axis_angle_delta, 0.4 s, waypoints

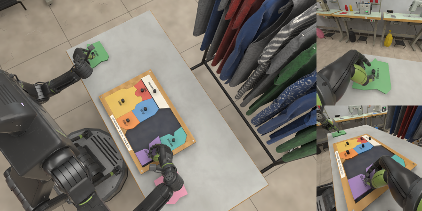R 328 -300 41, -30 55 -78, 87 49 0, 4, tips 15 32 124, 16 58 126, 7 44 66, -10 42 58, -22 41 53. L 427 290 55, 58 16 -80, 26 -97 0, 17, tips 15 -24 124, 15 -69 125, 6 -43 74, -10 -40 66, -21 -39 59. Base. Camera 212 -477 1336, 21 24 -95, 74 -67 0

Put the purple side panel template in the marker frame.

right position: -0.2 -0.7 -0.3; gripper: 0.0; thumb: 0.0 0.7 -0.2; index: 0.1 -0.7 -0.2; middle: 0.0 0.0 0.0; ring: 0.0 0.0 0.0; little: 0.0 0.0 0.0
left position: 0.0 0.0 0.0; gripper: 1.6; thumb: 0.0 0.0 0.0; index: 0.0 0.0 0.0; middle: 0.0 0.0 0.0; ring: 0.0 -0.1 -0.1; little: 0.0 0.0 0.0
base: 0.0 0.0 0.0
